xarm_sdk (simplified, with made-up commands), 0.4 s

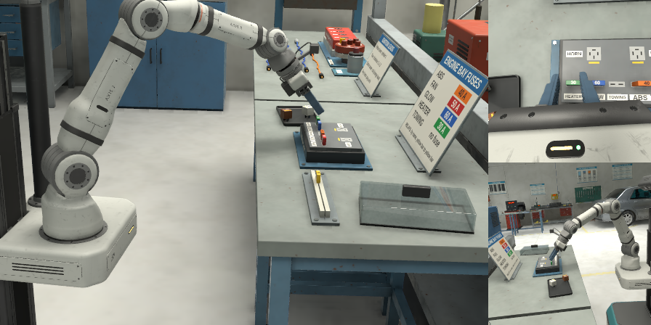R 632 376 96, 60 13 -79, 21 -98 0, 31. Base. Camera 668 -1501 607, -12 93 -34, 99 14 3
arm.set_servo_cartesian([632.0, 375.9, 95.9, -179.8, -38.0, 12.1])
arm.set_gripper_position(242)
base.move(0.0, 0.0, 0.0)

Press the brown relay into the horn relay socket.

arm.set_servo_cartesian([620.0, 399.6, 98.0, -179.9, -38.7, 28.9])
arm.set_gripper_position(311)
